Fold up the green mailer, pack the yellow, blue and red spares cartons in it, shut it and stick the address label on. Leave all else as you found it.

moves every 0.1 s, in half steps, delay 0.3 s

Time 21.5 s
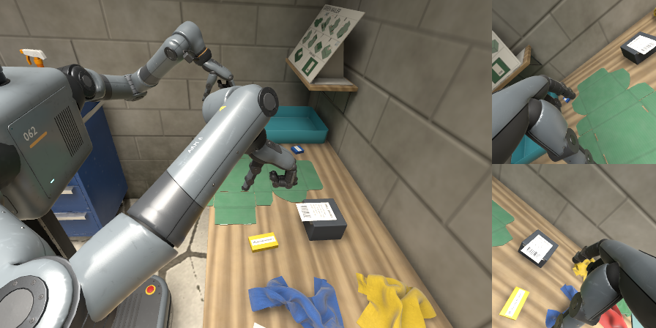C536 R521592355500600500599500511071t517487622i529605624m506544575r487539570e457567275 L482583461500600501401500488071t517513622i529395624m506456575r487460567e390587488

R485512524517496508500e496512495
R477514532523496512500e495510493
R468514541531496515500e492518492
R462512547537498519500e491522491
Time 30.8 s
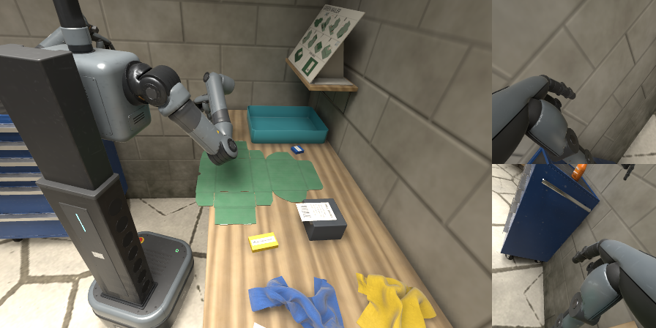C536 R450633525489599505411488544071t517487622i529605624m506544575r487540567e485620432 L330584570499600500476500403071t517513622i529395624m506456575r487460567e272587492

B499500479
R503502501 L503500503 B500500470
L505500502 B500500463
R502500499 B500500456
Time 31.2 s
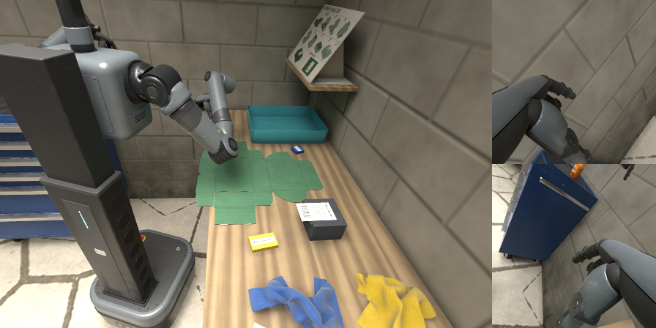C536 R451632526489599505411488544071t517487622i529605624m506544575r487540567e486620432 L331583571500600500475500403071t517513622i529395624m506456575r487460567e274587495

B500500450
R501498497 B500500444
L503500501 B500500438
B500500433
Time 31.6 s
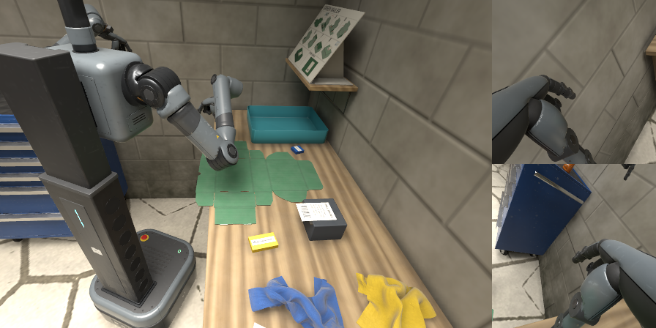C536 R462633517490599507417488554071t517487622i529605624m506544575r487540567e485620421 L349583576500600500464500407071t517513622i529395624m506456575r487460567e282587506

B500500428
R501500497 B500500425
B500500421
B500500419
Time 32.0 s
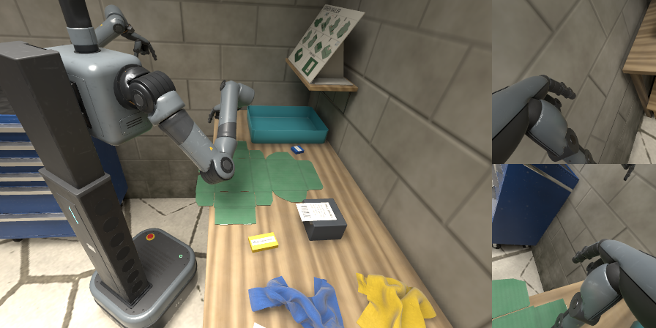C536 R478632500491599509428488569071t517487622i529605624m506544575r487540567e483620402 L377583579500600500448500415071t517513622i529395624m506456575r487460567e298587524

B500500418
B500500417
B500500417
B500500419
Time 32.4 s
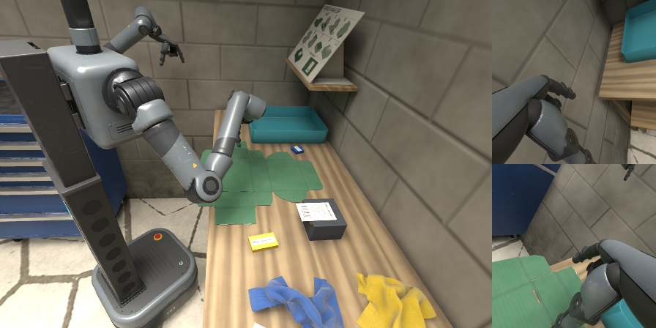C536 R492632475493599510447488584071t517487622i529605624m506544575r487540567e474620378 L413583576500600501429500430071t517513622i529395624m506456575r487460567e323587540

B500500421
B500500424
B500500427
B500500431
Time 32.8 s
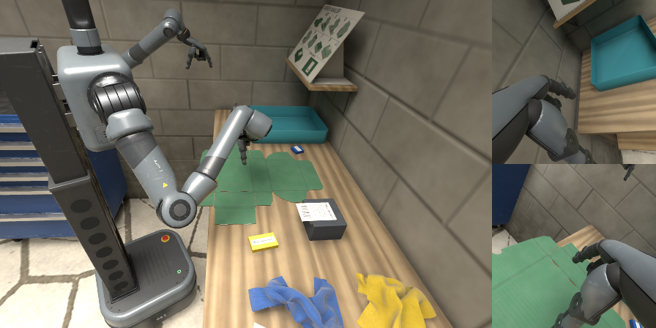C536 R500632450496599512466488593071t517487622i529605624m506544575r487540567e459620357 L445583565500600501415500447071t517513622i529395624m506456575r487460567e353587551

B500500436
B500500441
B500500447
R499500503 L498500501 B500500455
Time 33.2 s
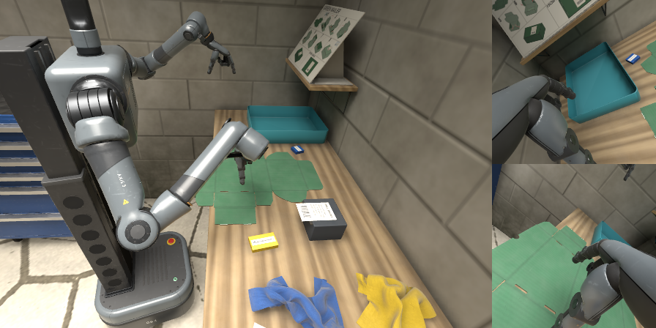C536 R502632419499599512491488599071t517487622i529605624m506544575r487540567e441620341 L478583545500600501405500470071t517513622i529395624m506456575r487460567e382587554

B500500463
B500500470
L499500503 B500500477
B500500485
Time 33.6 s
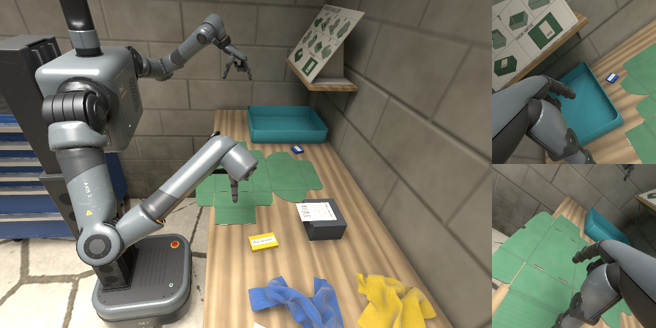C536 R499633399501599512507487599071t517487622i529605624m506544575r487540567e426620333 L496583527500600501401500486071t517513622i529395624m506456575r487460567e403587552

R501500502 L499500503 B500500492
hold
L498500501
hold
